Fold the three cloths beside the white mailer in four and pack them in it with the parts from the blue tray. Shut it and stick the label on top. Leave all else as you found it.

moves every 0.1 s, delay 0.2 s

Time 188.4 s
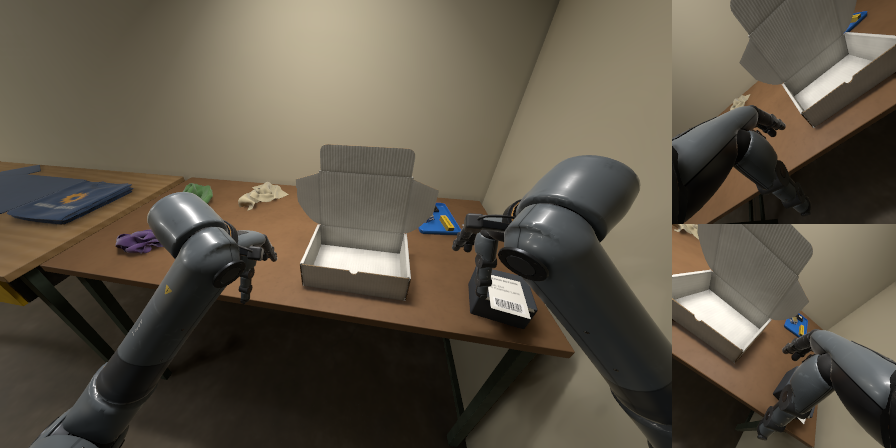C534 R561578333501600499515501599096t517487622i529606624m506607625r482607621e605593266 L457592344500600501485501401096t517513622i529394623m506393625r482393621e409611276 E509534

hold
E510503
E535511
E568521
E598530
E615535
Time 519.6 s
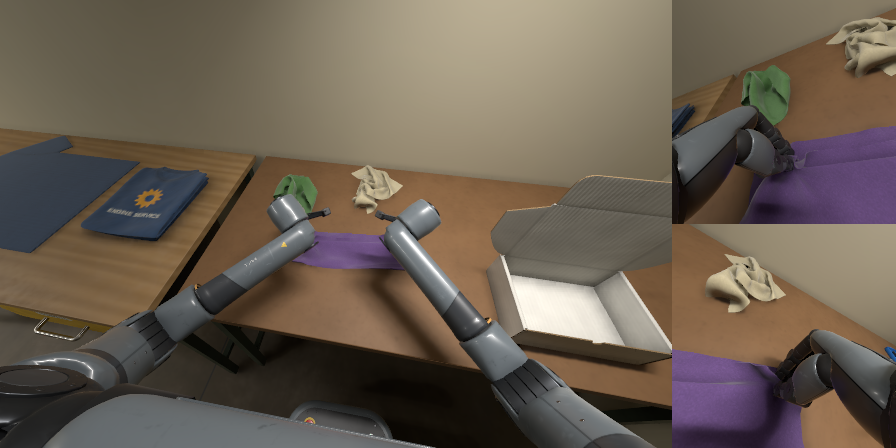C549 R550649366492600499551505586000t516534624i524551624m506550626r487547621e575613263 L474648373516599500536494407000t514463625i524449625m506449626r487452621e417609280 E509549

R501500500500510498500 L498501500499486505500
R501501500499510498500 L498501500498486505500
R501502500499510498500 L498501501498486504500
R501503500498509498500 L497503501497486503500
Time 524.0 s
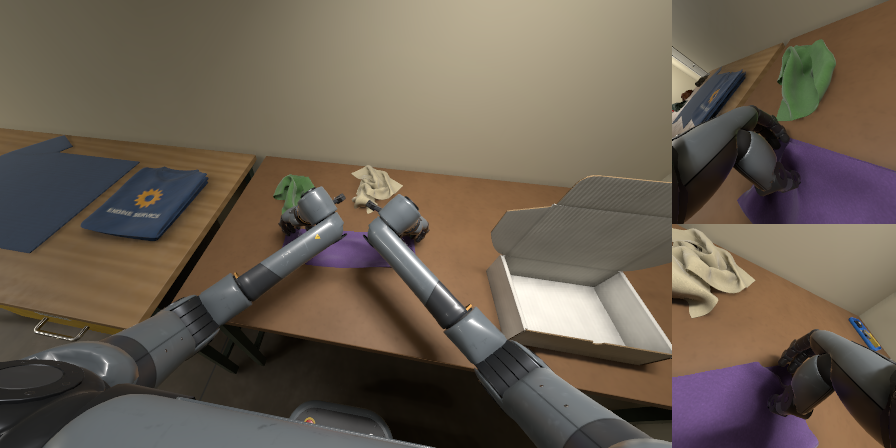C549 R551646366499600499573502568045t517516624i526578625m506578625r485578621e571611268 L471645374501600499573498432045t517484623i526423624m506422624r485422621e431610287 E509549

R500487500501497500500 L499488500501503501500
R500497500 L499497500
hold
hold
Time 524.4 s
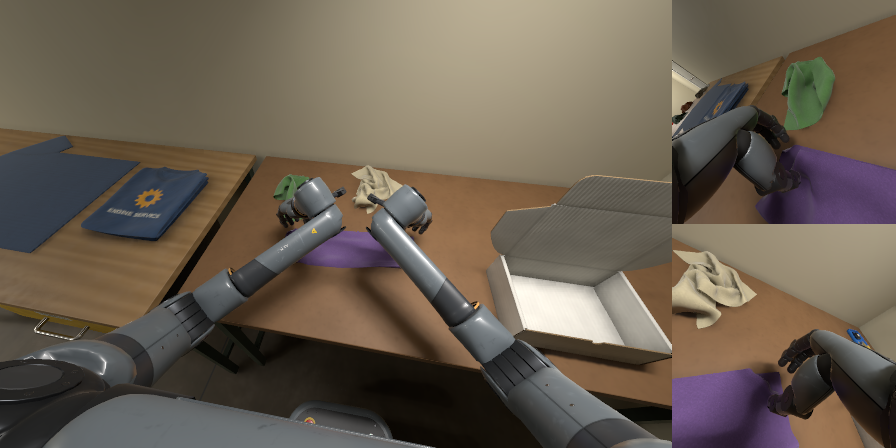C549 R551640366499600500570500572045t517516624i526578625m506578625r485578621e572611269 L471638374500600500570500428045t517484623i526423624m506422624r485422621e430609288 E509549

R498498499500496500500t500496500i500504500m500504500r500504500 L498498500500502500500
R496496499500492499500t500493500i501507500m500507500r499507500 L496495499500504500500
R494493499500488499500t500493500 L493492499500506500500
R491491499500485500500 L491490499500508500500
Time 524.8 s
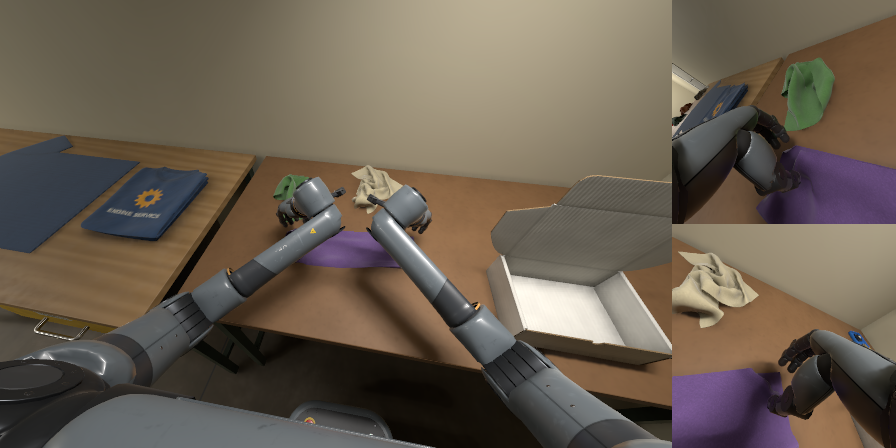C549 R550639366500600500565500576052t517513624i527581625m506582625r484581621e573611268 L470637374500600500568500426045t517484623i526423624m506422624r485422621e429609288 E509549

R490491499500484500500 L491490499501509500500
R491491499500483500500 L491490499501509500500
R491492499500483500500e512497498 L491491499500509500500
R491492499500483500500e512496499 L491490499501509500500
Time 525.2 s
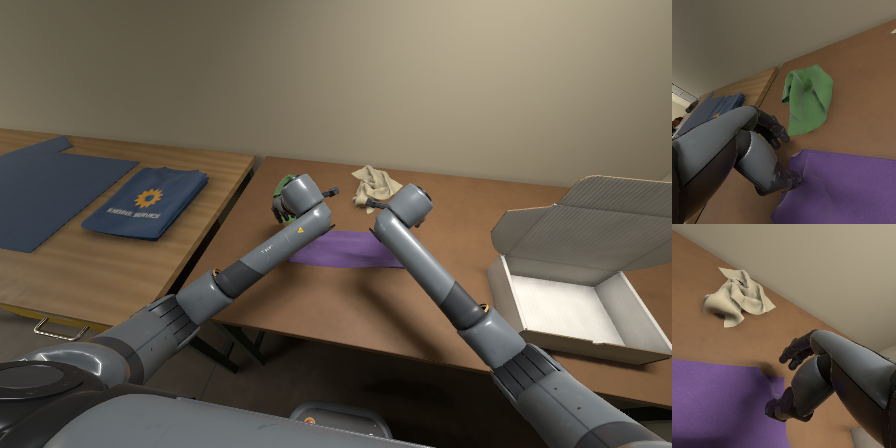C549 R546635366501600500546500589060t517509624i527585625m506585625r484585621e577610267 L466633373500600501558501418045t517484623i526423624m506422624r485422621e423608286 E509549

R490493499500484501500e510497499 L492491499501508501500
R490493498500484500500 L492492499501508501500e484494497
R489494499500483500500 L491492499500509500500
R490494499500483500500 L491493499500509500500
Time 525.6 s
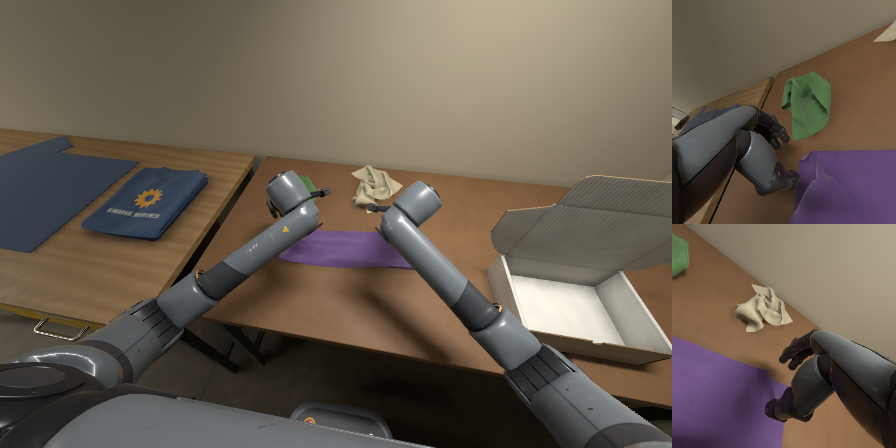C549 R542632365501600500522500597060t517509624i527585625m506585625r484585621e581609267 L463629373499600502547503412045t517484623i526423624m506422624r485422621e416606284 E509549

R490495499500483500500 L491493499501509500500
R490496499501483500500 L492494499501509500500
R489497498500484501500 L493494499501509500500
R489498498500484501500 L493495499500508500500
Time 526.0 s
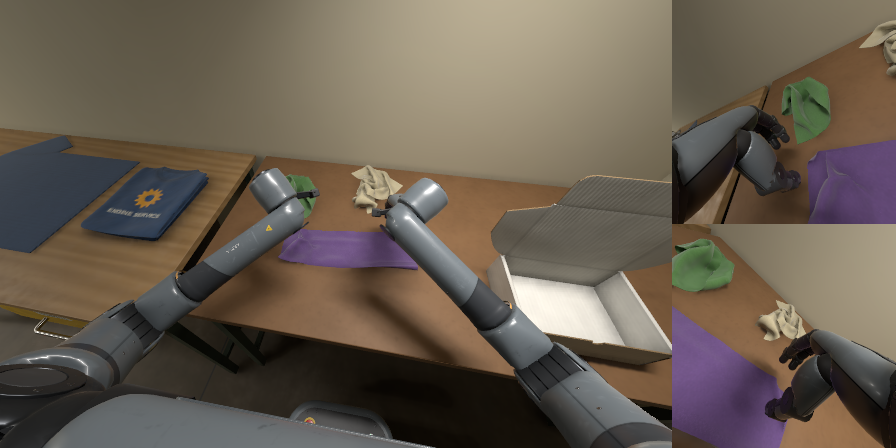C549 R537630365501600500493500600060t517509624i527585625m506585625r484585621e584607267 L459626372499600503532504405045t517484623i526423624m506422624r485422621e410604281 E509549

R489498499500483500500 L492496500500508500500
R490499498500483500500 L492497500501509500500
R489499498500483500500 L493498499501508500500
R489499499500484500500 L493497499501507500500
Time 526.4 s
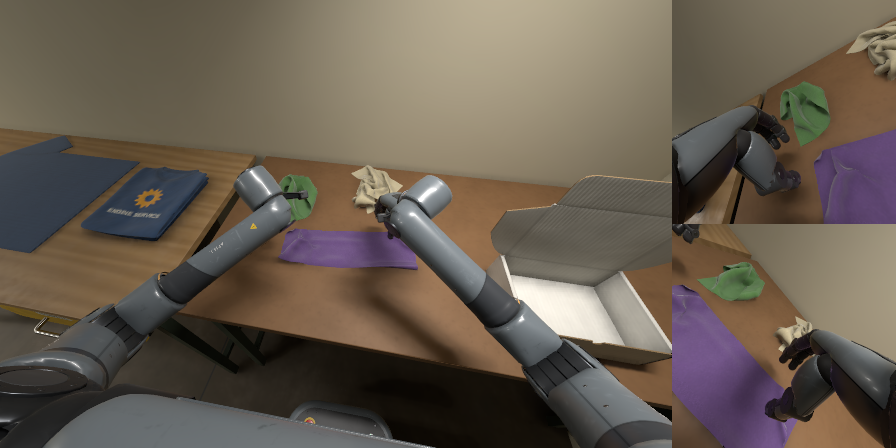C549 R533630364501600500471500596060t517509624i527585625m506585625r484585621e587605268 L456625372499600504521504402045t517484623i526423624m506422624r485422621e405602279 E509549

R489500499500484500500 L493497499501507500500
R489501498500483500500 L493498499500507500500
R488501498500483500500 L493498500500507500500
R488501499500484500500 L494499500500507500500
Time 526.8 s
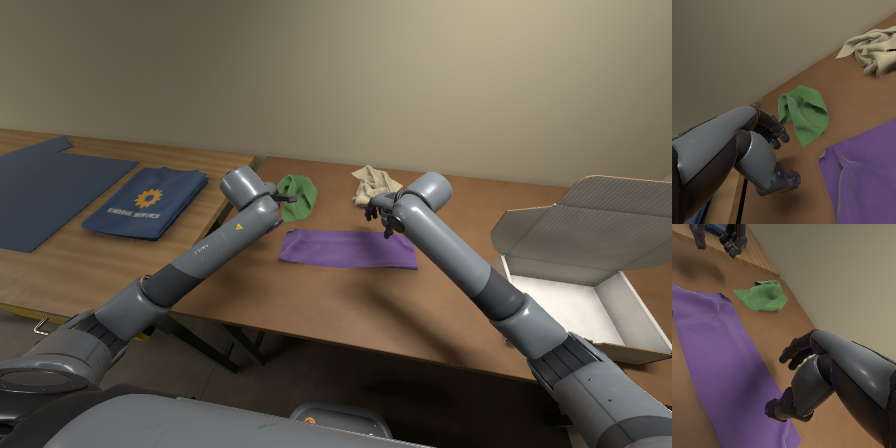C549 R528630363501600500448500586060t517509624i527585625m506585625r484585621e588603270 L453623372499600505511505401045t517484623i526423624m506422624r485422621e401601276 E509549

R488502498500484500500 L493499499501507500500
R488502498500483500500 L493498499501507499500
R488502498499483500500 L494498499500507499500
R488502499500483500500 L494498500501507500500
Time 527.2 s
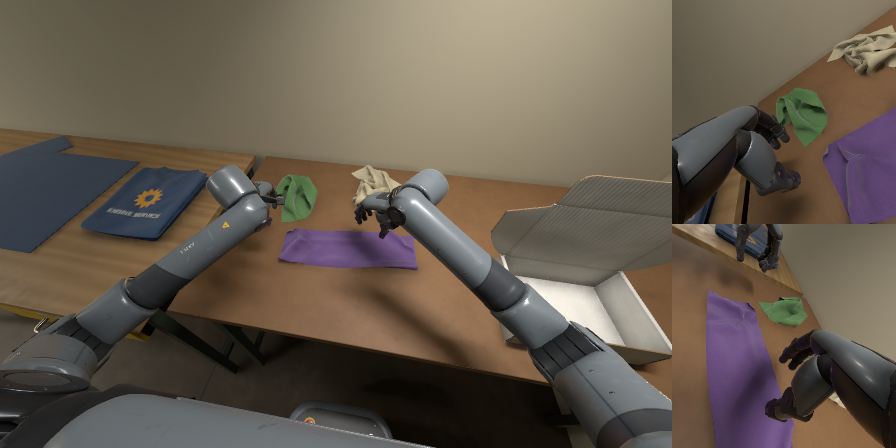C549 R523631363501600501429500570060t517509624i527585625m506585625r484585621e588600274 L450623372500600506500506400045t517484623i526423624m506422624r485422621e397599273 E509549

R488504498500483500500 L494499500501507500500
R488504498500484500500 L493499500500507500500
R487504498500484500500 L494499499500508500500
R486504498500483500500 L494499499501507500500
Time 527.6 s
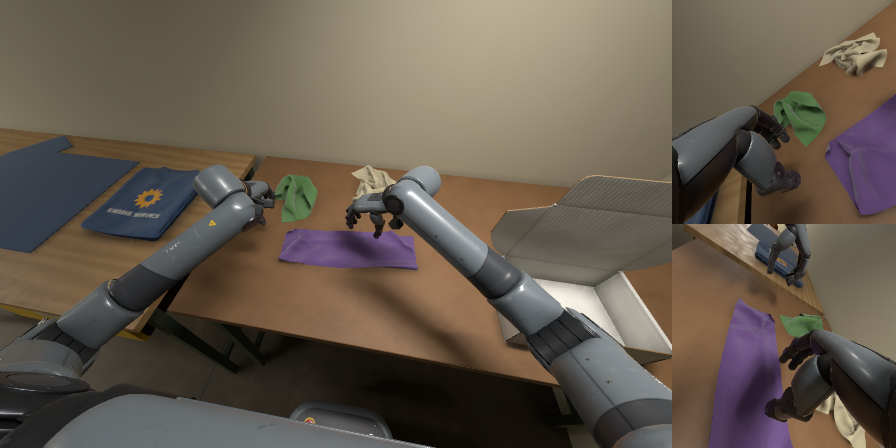C549 R518632362501600501413501550060t517509624i527585625m506585625r484585621e587597278 L447622372501600507489507401045t517484623i526423624m506422624r485422621e394596271 E509549

R487505498499483500500 L494499500501507500500
R487506498499484500500 L494500500500507500500
R487506498500484500500 L494500500500507500500
R487506498500484500500 L495499500501507499500
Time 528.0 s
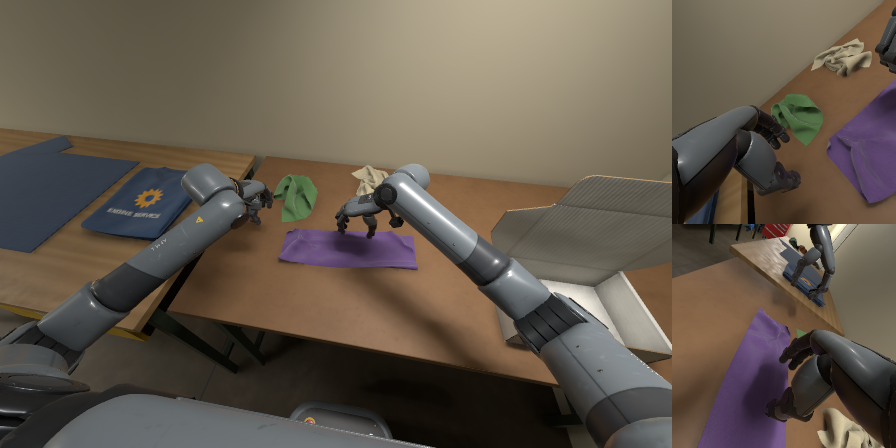C549 R512634361501600500404501526060t517509624i527585625m506585625r484585621e582594283 L445622372501600507478507403045t517484623i526423624m506422624r485422621e391594269 E509549

R489506498500486500500 L496499499501506499500
R492504498500490500500 L497500499500504500500
R496502499 L498500500
R500500500500499500500
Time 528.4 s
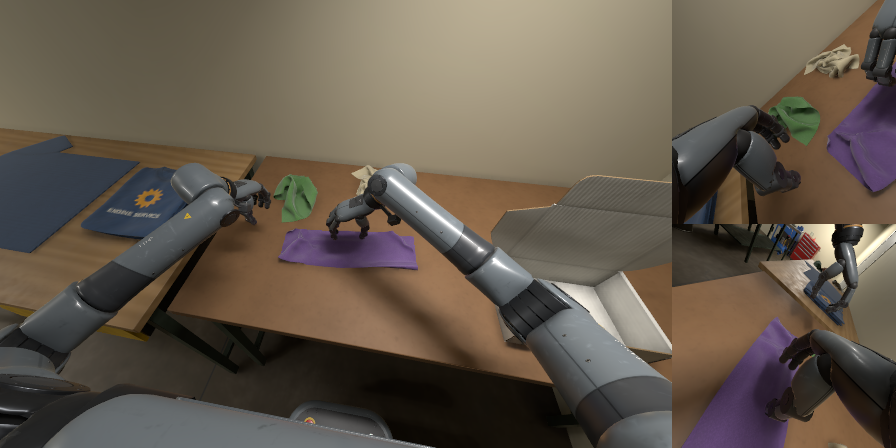C549 R507637360501600500400501505060t517509624i527585625m506585625r484585621e578592287 L443622372502600508469508405045t517484623i526423624m506422624r485422621e389592268 E509549

R501500500
hold
Rt500504500i500498500m500497500r500497500 L501500499500501500500t500496500i500502500m500502500r500503500
R504500500500499500500t500507500i500495500m500495500r500495500 L503502500500504500500i500501500m500501500r500504500
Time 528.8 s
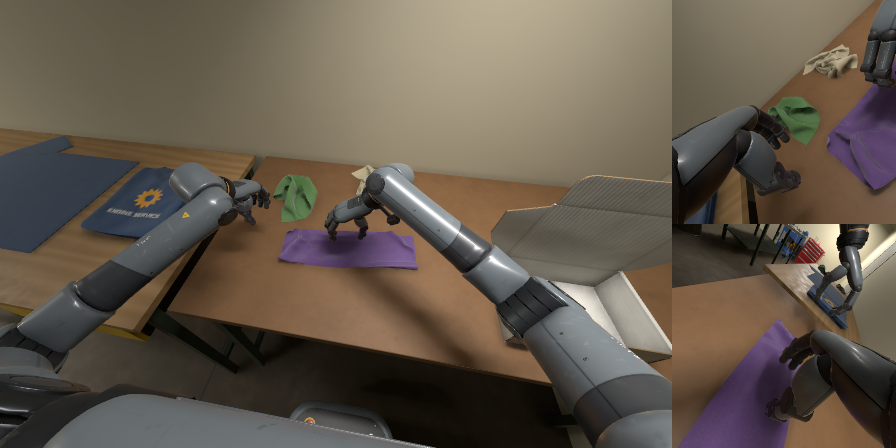C549 R507637360501600500400501505060t517509624i527585625m506585625r484585621e577592287 L443622372502600508470508405045t517484623i526423624m506422624r485422621e389592268 E509549

R508500501500497500500m500495500r500495500 L505503500500507500500t500491499i500504500m500502500
R514501502500495500500t500505500i500495500m500495500r500495500 L507504501499511501500t499500500i500500501m500499500
R517501503500493500500t500499500i500499500m500499500r500496500 L509506501499515501500t500495500i500503500m500502500
R518501503500492500500t500504500i500497500m500499500 L510507501500516501500t500503500i500501500
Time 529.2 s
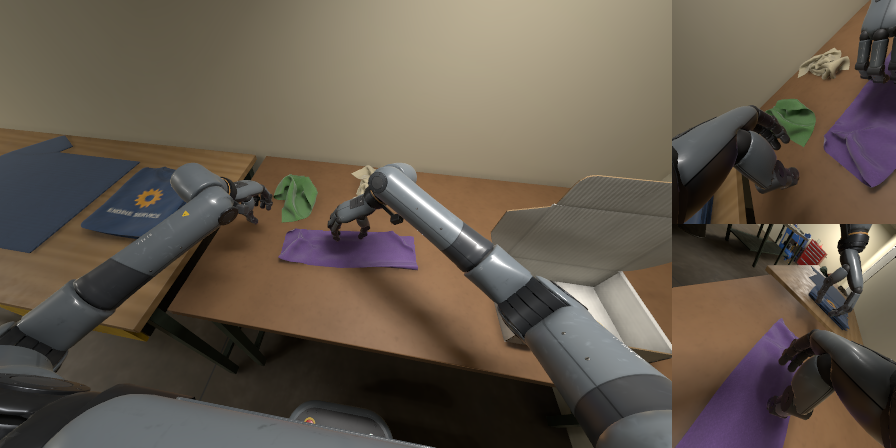C549 R510637361501600500400501501048t517515624i527580625m506579625r485579621e578591287 L445623372502600507460507409037t517478623i526425625m506424624r485426621e389591269 E509549

R518501502500493500500t500501500m500498500 L511508501500516500500t500498500i500503500m500501500
R518501502500493500500t500503500i500497500m500498500 L510507501499517500500t500503500i500500501m500501500
R518501503500493500500t501509499i500494499m500496499 L510507500499517501500i500499500
R518501503500492499500t500502500i500498500m500499500 L510506501500516501500i500499500
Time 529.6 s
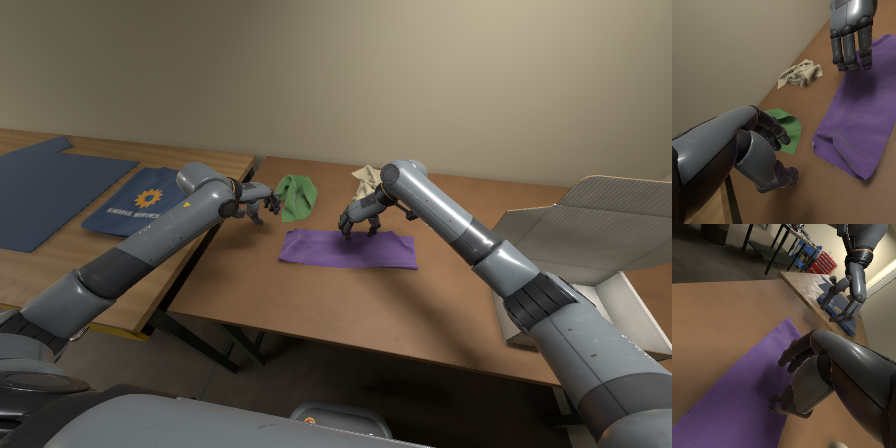C549 R518638362501600501401501490043t517517624i526577625m506577625r485577621e580589288 L449627372503600506438506421035t517478623i526427625m506425624r485426621e389588273 E509549

R519501503500493499500t500498500i500501500 L511507501499516500500
R519501502500493500500 L511507501499517500500
R518501502500493500500 L510507501499517501500
R518500503500492500500 L510507501500516501500
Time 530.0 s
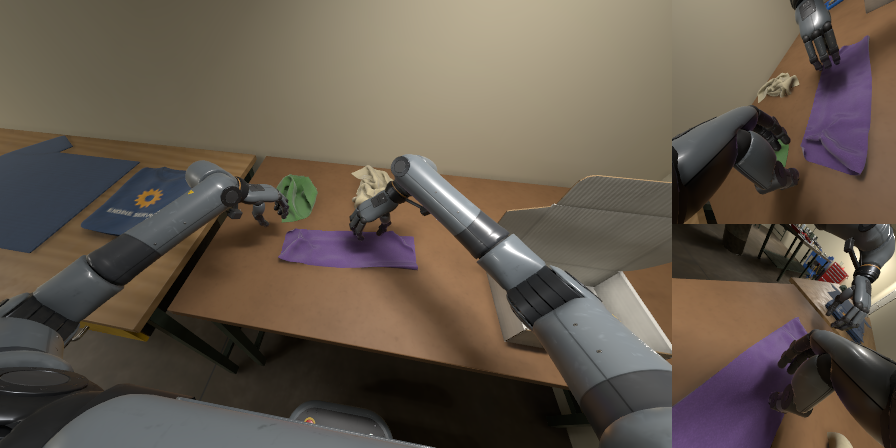C549 R526638363501600501402501479041t517518623i526575625m506576625r485577621e581587289 L454630373503600504421505439038t517480623i526426625m506426624r485426621e391587278 E509549

R518501503499492500500 L511507501500516501500
R518501502499493499500 L511507500499516501500
R517501502500493499500 L510506501499516500500
R518501502500493500500 L510507501499516500500
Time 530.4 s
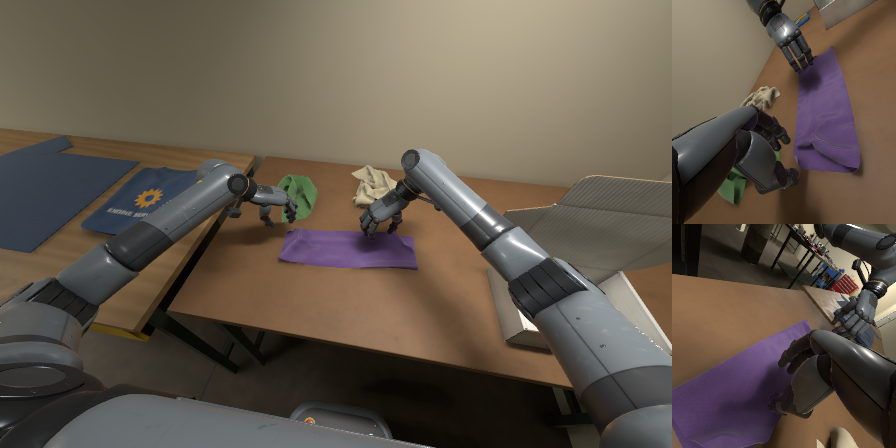C549 R534639364501600500405501468042t517518623i526576625m506576625r485577621e580584292 L458633373502600503408503460038t517480623i526426625m506426624r485426621e395587285 E509549

R518501502500493500500 L510507501499516501500
R518501503500493499500 L511507500500516501500
R518501503500493499500 L511507501500517501500
R518501502500492500500 L510507501499517501500
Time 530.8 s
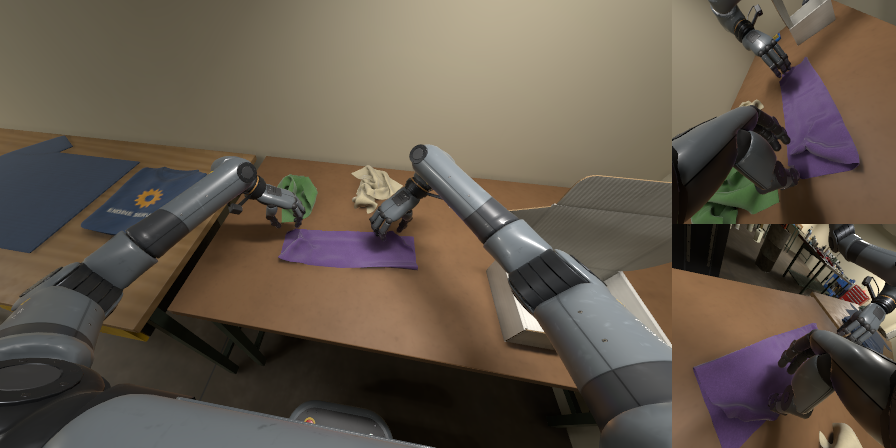C549 R542639365501600501409501458042t517518623i526576625m506576625r485577621e579581294 L463636373501600501401501484038t517480623i526426625m506426624r485426621e401588291 E509549

R517501502500493500500 L510506501499516501500
R515501502500494500500 L508505501500513501500
R510500501500496499500 L506503500500509501500
R505499500500498499500 L503502499
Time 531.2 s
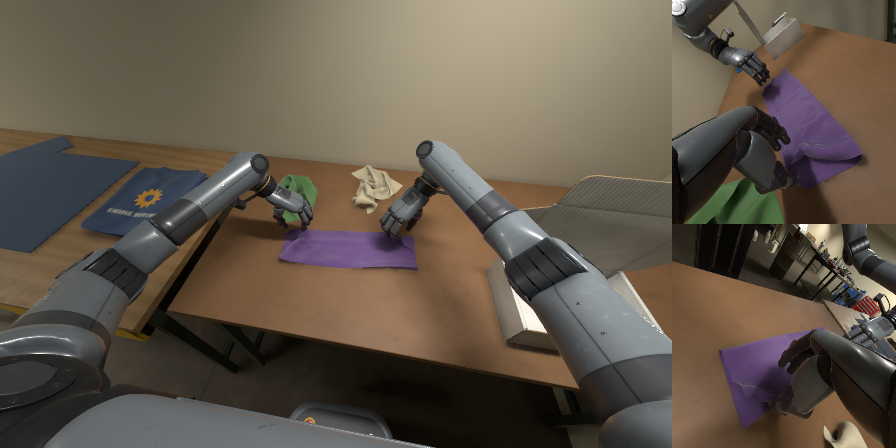C549 R549640366500600501414501449042t517518623i526576625m506576625r485577621e577578296 L467639374500600501400500507038t517480623i526426625m506426624r485426621e408587298 E509549

R501499500 L500500500500501500500
hold
hold
L501500500
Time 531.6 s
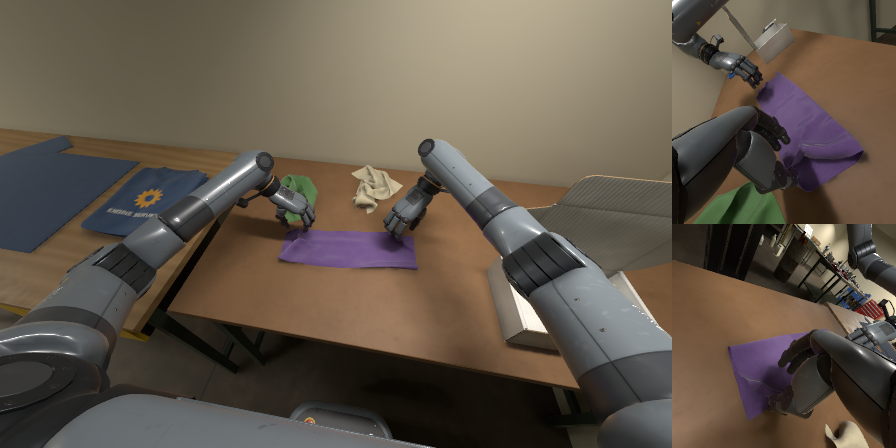C549 R550639367501600501415501447042t517518623i526576625m506576625r485577621e576577297 L467639374500600500401500511038t517480623i526426625m506426624r485426621e409587299 E509549

R501503500 L501502499500499500500
R501505499 L501504499500498500500
R500506499500499500500 L501505499500498500500
R500506500 L502505499500498500500
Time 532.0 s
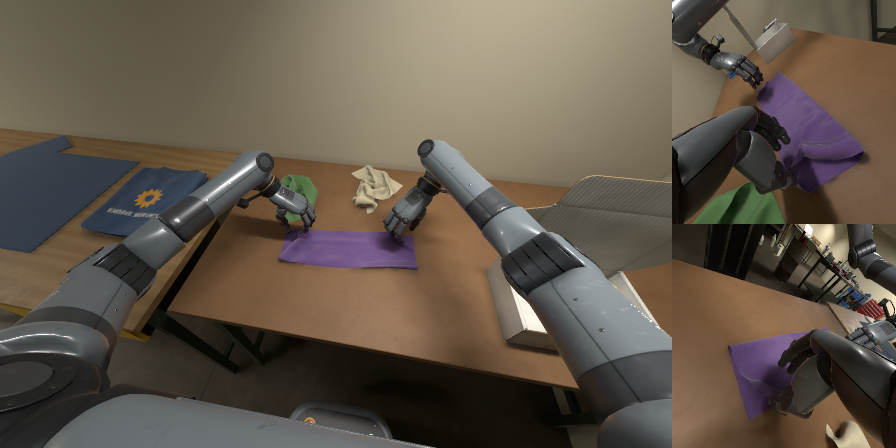C549 R550641367501600501415501447042t517518623i526576625m506576625r485577621e576577297 L468640374500600500400499509038t517480623i526426625m506426624r485426621e409587298 E509549

R501505501 L502505499500498500500
R501505500 L502505499500498500500
R501505500500499500500 L502505499500498500500
R501506499 L502505499500497500500
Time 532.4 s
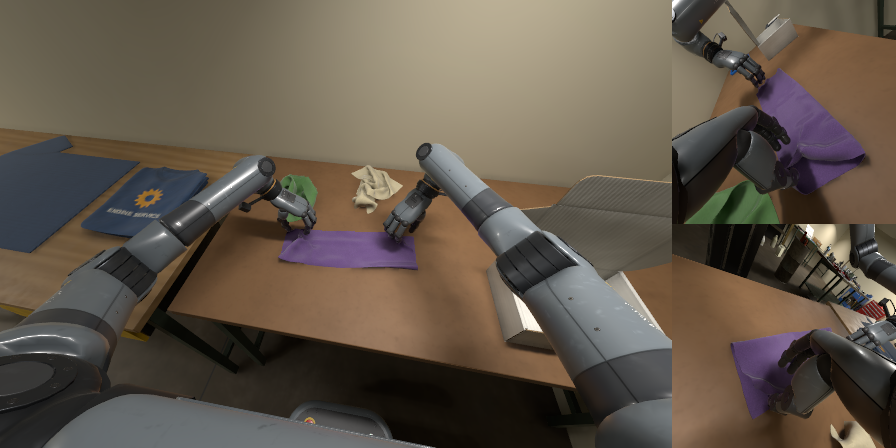C549 R551643367501600501416501446042t517518623i526576625m506576625r485577621e574577297 L469643373499600500400499506038t517480623i526426625m506426624r485426621e409589298 E509549

R500505500 L501505500
R500506500 L501505500500498500500
R500505500500499500500 L501505499500498500500
R501505500 L502505499500498499500
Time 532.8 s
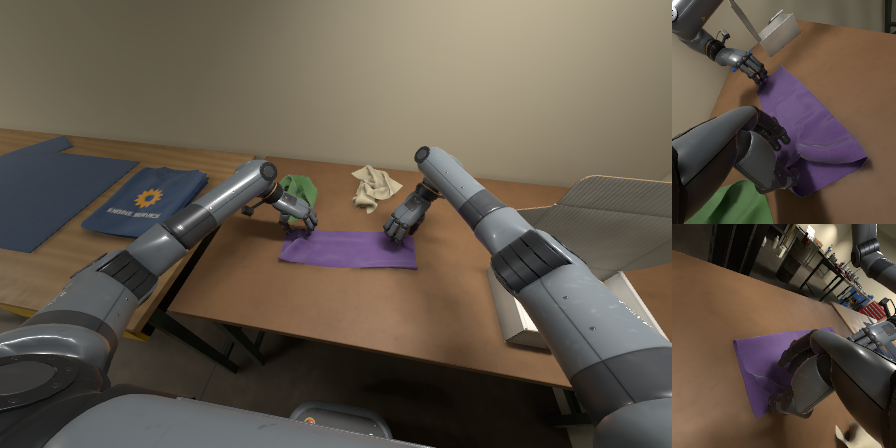C549 R551646367501600501416501446042t517518623i526576625m506576625r485577621e572577298 L469645373500600500400500503038t517480623i526426625m506426624r485426621e410590297 E509549

R501505500 L502504499500498499500
R501506500 L501504499500498500500
R500506500500499500500 L501505499500498500500
R500505500 L502505499500498500500
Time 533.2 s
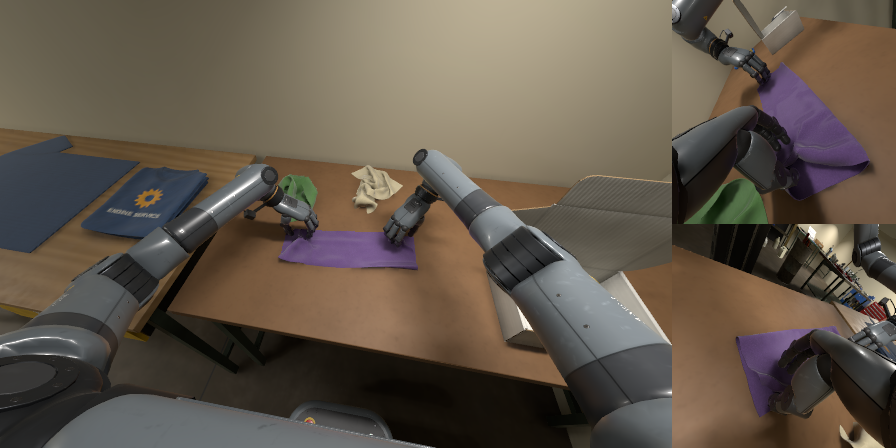C549 R551648367501600500417501445042t517518623i526576625m506576625r485577621e568576299 L470647373500600500400500500038t517480623i526426625m506426624r485426621e410591296 E509549

R500505500 L501505499500497500500
R501505499 L502505499
R501503499
hold
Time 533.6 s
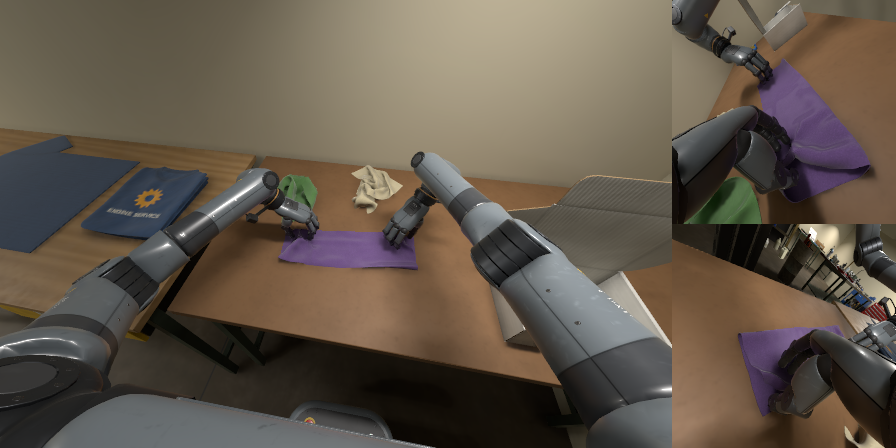C549 R552650366501600500417501444042t517518623i526576625m506576625r485577621e564574301 L471649373500600500400500497038t517480623i526426625m506426624r485426621e410592295 E509549

hold
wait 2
Rt500503500i500497500m500497500r500497500 Lt500498501i500504500m500503501r500504500
R500500500t500505500i500495500m500495500r500495500 L500500500t500496501i499506500m500504501r501506500
Rm500495500 Lt500495500i499506500m500505500r501506500
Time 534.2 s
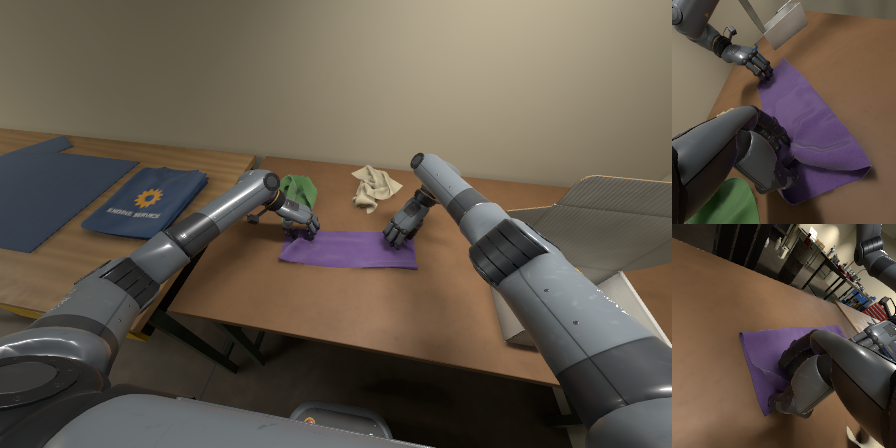C549 R552651366501600500417501444042t517518623i526576625m506576625r485576621e564574301 L471649373500600500400500497038t517480623i526426625m506426624r485426621e410592295 E509549

Rt500504500i500495500m500495500r500495500 Lt500494500i499506500m500506500r501506500
Rt500504500i500495500m500495500r500495500 Lt500495500i499506500m500506500r501506500
Ri500495500m500495500r500495500 Lt500495500i499506500m500506500r501506500
Rt500504500i500495500m500495500r500495500 Lt500495500i499507500m500506500r501506499
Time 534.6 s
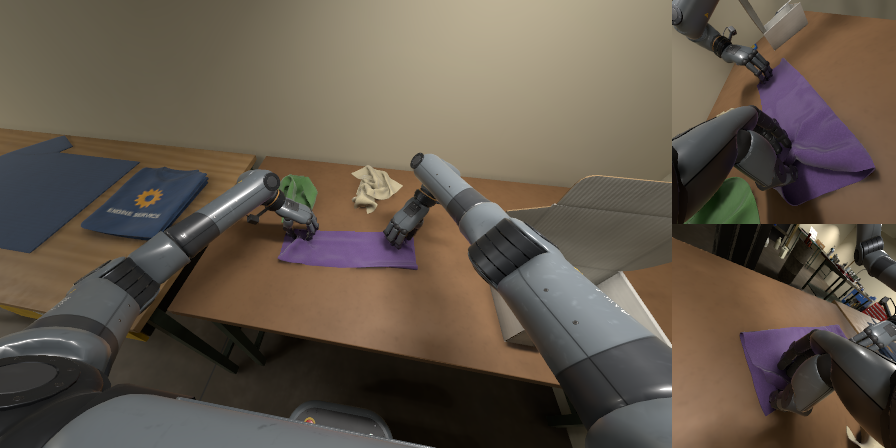C549 R551651366501600501417501444030t517523623i526570625m506569625r485570621e563574301 L471649373500600500400500497025t517474624i525434625m506432625r486434621e410592295 E509549

Rt500504500i500495500m500495500r500495500 Lt500495500i499507500m500506500r501506499
Rt500504500i500495500m500495500r500495500 Lt500495500i499507500m500506500r501506500
Rt500504500i500495500m500495500r500495500 L500500500t500494499i499507499m500506499
Rt500504500i500495500m500495500r500495500 Lt500494499i499508499m500507499r500505500
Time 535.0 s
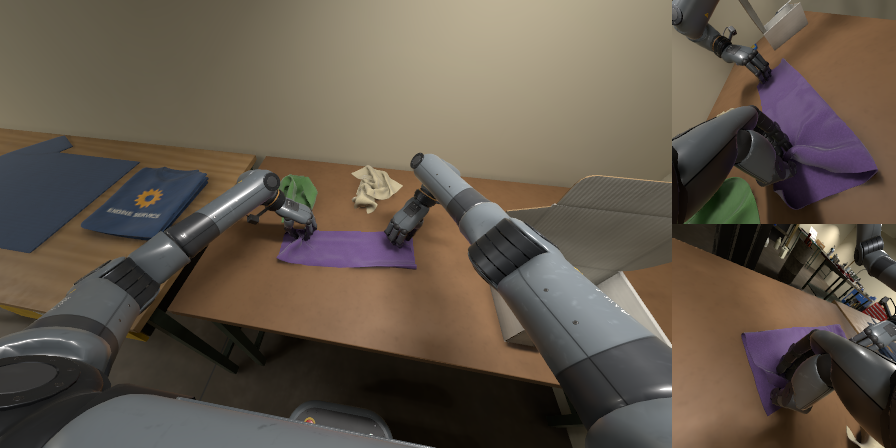C549 R551651366501600501417501444019t517527624i525563625m506563625r486564621e563574301 L471649373500600500400500497012t517469624i524442625m506439625r486442621e410592295 E509549

Rt500505500i500495500m500495500r500495500 Lt500494500i499507499m500507499r501506500
Rt500505500i499495500m500495500r500495500 Li499506499m500506500
R500500500t500505500i499494500m500494500r500495500 Lt500494500m500506500r500505500
Rt500505500i499494500m500494500r500495500 Lt500497499m500507499
